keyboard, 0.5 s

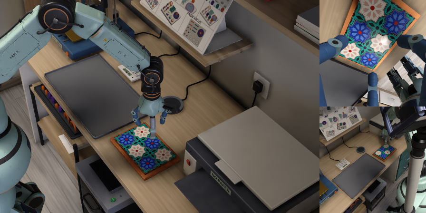R 1 1223 1202, 0 100 0, -81 0 -59, 79, tips 0 -48 147, 41 24 147, -41 24 146. Base. Camera 1372, 2 68 73, 100 -3 0

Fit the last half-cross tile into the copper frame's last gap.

> r10 s8
